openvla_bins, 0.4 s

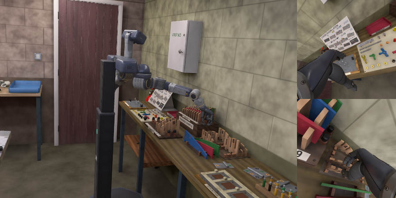R 425 183 1986, -10 99 4, 99 9 14, 17, tips 15 31 125, 24 63 126, 6 63 126, -10 40 66, -22 40 59. L -182 -166 2643, -8 97 21, -83 5 -55, 96, tips 15 12 123, 21 -106 124, 4 -106 125, -13 -107 122, -28 -104 102. Base. Camera 710, 7 -97 -22

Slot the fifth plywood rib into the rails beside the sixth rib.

155 143 118 129 91 125 47 128 128 128 128 128 128 128 128 128 128 128 128 128 128 128 128 128 128 128 128 128 255 128 128 128 128 128 128 128 128 128 128 128 128 128 128 128 128 128 128
